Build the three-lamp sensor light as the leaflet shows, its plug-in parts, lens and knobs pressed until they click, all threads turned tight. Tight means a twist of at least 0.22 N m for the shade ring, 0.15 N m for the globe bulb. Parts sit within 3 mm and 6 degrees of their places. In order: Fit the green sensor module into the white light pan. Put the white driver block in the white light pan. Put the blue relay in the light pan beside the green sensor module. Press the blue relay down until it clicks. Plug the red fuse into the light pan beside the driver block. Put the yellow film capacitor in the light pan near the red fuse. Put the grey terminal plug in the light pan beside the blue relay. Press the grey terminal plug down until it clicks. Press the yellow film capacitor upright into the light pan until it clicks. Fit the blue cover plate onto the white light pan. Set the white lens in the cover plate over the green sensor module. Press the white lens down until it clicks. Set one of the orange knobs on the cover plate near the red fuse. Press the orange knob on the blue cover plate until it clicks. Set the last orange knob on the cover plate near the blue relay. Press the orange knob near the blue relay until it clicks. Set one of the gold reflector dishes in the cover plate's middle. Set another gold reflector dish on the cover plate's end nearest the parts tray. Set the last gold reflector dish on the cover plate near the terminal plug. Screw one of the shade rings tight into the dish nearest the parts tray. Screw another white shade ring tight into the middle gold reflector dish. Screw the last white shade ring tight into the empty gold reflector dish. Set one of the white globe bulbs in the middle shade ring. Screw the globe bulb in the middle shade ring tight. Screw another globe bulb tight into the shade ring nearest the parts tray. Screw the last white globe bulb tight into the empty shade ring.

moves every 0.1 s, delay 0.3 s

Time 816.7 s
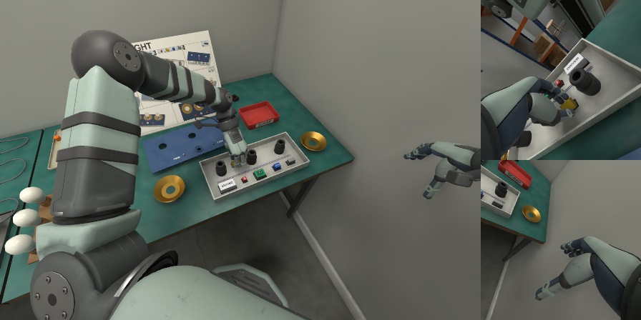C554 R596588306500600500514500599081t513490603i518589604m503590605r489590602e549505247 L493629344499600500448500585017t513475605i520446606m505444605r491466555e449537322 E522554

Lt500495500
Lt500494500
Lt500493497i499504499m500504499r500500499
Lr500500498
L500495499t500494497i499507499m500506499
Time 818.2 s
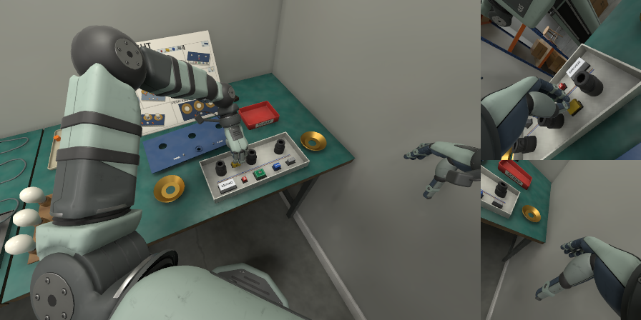C554 R596589306500600500514500599081t513490603i518589604m503590605r489590602e548505247 L493626344499600499454500589000t513462604i520452605m505450605r491466555e450535321 E522554

L509476501500488500500t501489496i498505497m500505497r500500499
L523475504500480500500t502481492i497508496m499508495r500500497
L535479506500473500500t501490497i499503498m499503498
L542481508500470500500t501497500i500502500m500501500
L545482508500471499500r500500498
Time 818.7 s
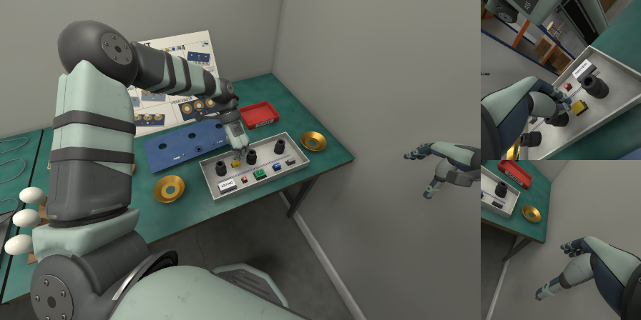C554 R596589306500600500514500599081t513490603i518589604m503590605r489590602e548505246 L494622344499600499449500586000t513464604i520457606m505455606r491466556e447533319 E522554

L545482508501471499500t501497499r500500498
L543483507501472500500r500499498
L538484506500474500500t500497499
L531488505500480499500t500497499
L516493503500489499500r500500501
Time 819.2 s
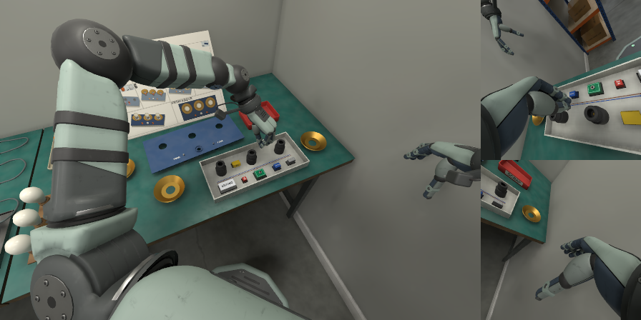C554 R596589306500600500514500599081t513490603i518589604m503590605r489590602e549505247 L516611349500600500412500547000t513462605i520456606m505455605r491466552e447533319 E522554

hold
L499500499
hold
hold
hold
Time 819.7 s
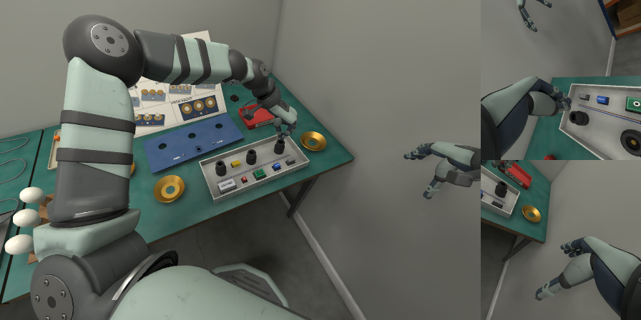C554 R596589306500600500514500599081t513490603i518589604m503590605r489590602e548505247 L529606351500600500402500520000t512462605i520456606m506455605r491465551e451532319 E522554

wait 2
Li500502499
Lt500504501i501493502m499505496
Lt500516503i500480503m498511483r500500501
Lt499532502i497466501m499511470r500501502
Lt498540498i495466497m500504465r500501503
Lt500533496i493473496m501498474r500501503
Lt501521496i496483496m501498489
